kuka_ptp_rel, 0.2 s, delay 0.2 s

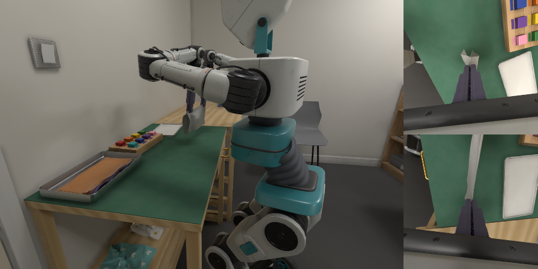R joints 105 51 -85 107 -82 97 -45, 459 -225 178, 14 3 -99, 97 21 14, 2. L joints 102 5 -80 90 94 -101 9, 420 -40 178, 14 3 -99, 97 22 14, 2. Torso joints 262. Base. Camera -148 726 357, 52 -80 -31, -84 -54 -1

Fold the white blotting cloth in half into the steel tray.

R: PTP_REL {A1 0.00, A2 0.08, A3 0.01, A4 0.04, A5 0.01, A6 -0.01, A7 -0.03}
R: GRIP(0.0)
L: PTP_REL {A1 0.02, A2 -0.07, A3 -0.01, A4 -0.04, A5 0.01, A6 -0.01, A7 0.03}
L: GRIP(0.0)
SET_base({forward 0.0, left 0.0, turn_left 3.53})
